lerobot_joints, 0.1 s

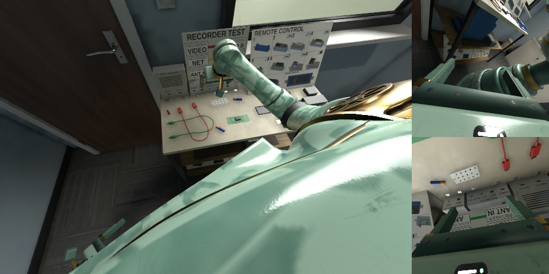R joints 25 39 -16 114 65 -119 87, 503 -359 958, 46 -20 -86, 40 92 1, 110. L joints -29 48 -14 96 143 -57 100, 216 235 773, 26 -88 -40, -81 -43 41, 110. Torso joints 369. Base. Camera 108 -37 1387, 39 -27 -88, -57 -82 0
{"right_j1.pos": 25.4, "right_j2.pos": 39.2, "right_j3.pos": -15.6, "right_j4.pos": 113.8, "right_j5.pos": 64.6, "right_j6.pos": -119.1, "right_j7.pos": 86.9, "right_grip.pos": 100, "left_j1.pos": -28.5, "left_j2.pos": 47.7, "left_j3.pos": -14.2, "left_j4.pos": 96.3, "left_j5.pos": 142.7, "left_j6.pos": -57.0, "left_j7.pos": 99.6, "left_grip.pos": 100, "t1.pos": 368.9, "forward.pos": 0.0, "left.pos": 0.0, "turn_left.pos": 0.0}

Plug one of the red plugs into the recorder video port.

{"right_j1.pos": 25.5, "right_j2.pos": 38.2, "right_j3.pos": -16.9, "right_j4.pos": 112.6, "right_j5.pos": 62.4, "right_j6.pos": -116.9, "right_j7.pos": 85.2, "right_grip.pos": 64, "left_j1.pos": -28.4, "left_j2.pos": 47.6, "left_j3.pos": -14.3, "left_j4.pos": 96.1, "left_j5.pos": 142.7, "left_j6.pos": -57.1, "left_j7.pos": 99.6, "left_grip.pos": 100, "t1.pos": 368.9, "forward.pos": 0.0, "left.pos": 0.0, "turn_left.pos": 0.0}
